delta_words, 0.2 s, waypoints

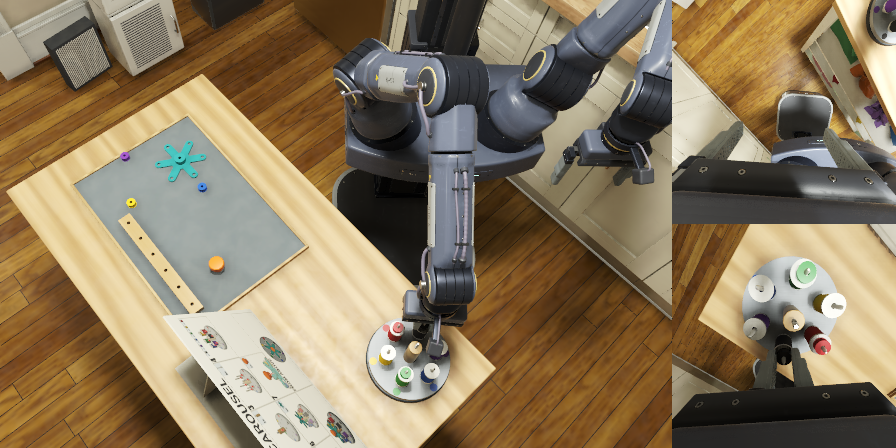R 224 1082 332, 0 100 0, -100 0 9, 19. L 514 891 560, 0 100 0, -100 0 -1, 110. Base. Camera 1185, 4 89 45, 100 -5 0

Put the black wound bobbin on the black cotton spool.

R right 0 tipaway 0 open 10 L right 0 tipaway 0 B500500500
